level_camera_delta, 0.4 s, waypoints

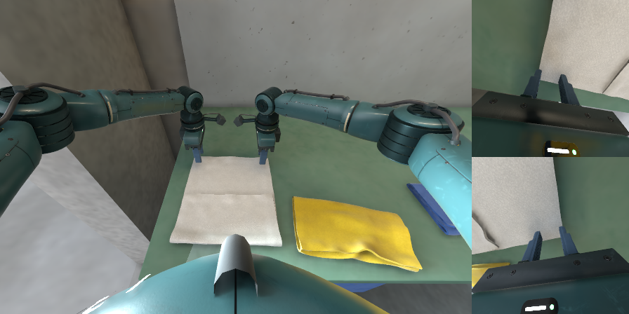R 91 451 453, 0 100 0, 1 0 100, 35. L -129 453 462, 0 100 -1, -1 -1 -100, 35. Base. Head 0 45. Camera 1290, 0 71 71, 100 0 0

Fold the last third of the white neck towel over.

R500504503500500500500 L501504503500500500500 E500500
